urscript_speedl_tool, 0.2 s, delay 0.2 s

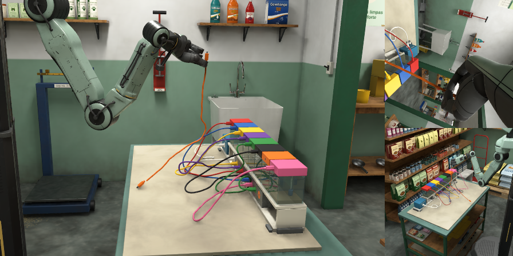R 58 113 1447, 90 40 17, -18 0 98, 0, tips 24 46 129, 25 63 132, 8 54 76, -13 52 67. Base. Camera 595, 0 24 97, 100 -2 0

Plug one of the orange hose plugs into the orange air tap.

speedl(in_tool([-0.097, 0.041, -0.006, -0.12, -0.11, -0.04]), a=5)
rq_move(255)
set_thumb([-0.007, -0.031, 0.028])
set_index([-0.010, 0.028, 0.033])
set_middle([0.000, 0.005, -0.014])
set_ring([0.000, 0.005, -0.010])
set_base([0.000, 0.000, 0.00])
